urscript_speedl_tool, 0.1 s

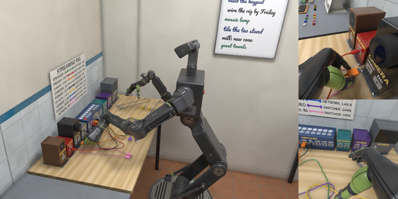R -101 846 1900, -22 88 -42, -87 2 49, 96, tips 15 -12 123, 21 106 124, 4 106 125, -13 107 122, -28 104 102. L -378 972 1418, -57 81 14, 22 -2 98, 6, tips 17 -33 124, 15 -64 125, 6 -45 63, -10 -44 55, -22 -42 50. Base. Camera 1826, 2 42 91, 100 -4 0

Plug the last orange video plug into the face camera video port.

speedl(in_tool([0.000, 0.000, 0.000, 0.00, 0.00, 0.00]), a=5) # right
rq_move(0) # right
set_thumb([0.000, 0.000, 0.000]) # right
set_index([0.000, 0.000, 0.000]) # right
set_middle([0.000, 0.000, 0.000]) # right
set_ring([0.000, 0.000, 0.000]) # right
set_little([0.000, 0.000, 0.000]) # right
speedl(in_tool([0.018, 0.002, 0.015, 0.04, 0.05, 0.08]), a=5) # left
rq_move(255) # left
set_thumb([0.000, 0.000, 0.000]) # left
set_index([0.000, 0.000, 0.000]) # left
set_middle([0.000, 0.000, 0.000]) # left
set_ring([0.000, 0.000, 0.000]) # left
set_little([0.000, 0.000, 0.000]) # left
set_base([0.000, 0.000, 0.00])
